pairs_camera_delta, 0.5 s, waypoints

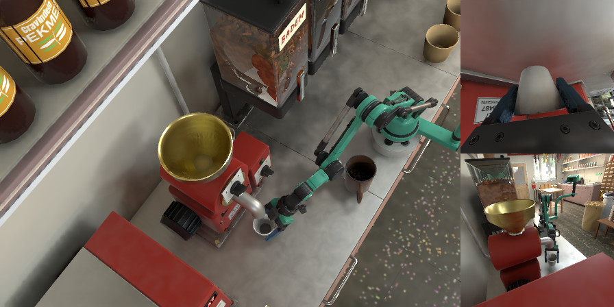R 97 212 1321, -54 62 57, 43 78 -45, 59. Camera 1332, -15 -43 -89

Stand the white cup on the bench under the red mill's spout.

position x=-3 y=+6 z=+22 rotation rx=-0.1 ry=-0.2 rz=-0.3 grip=+17
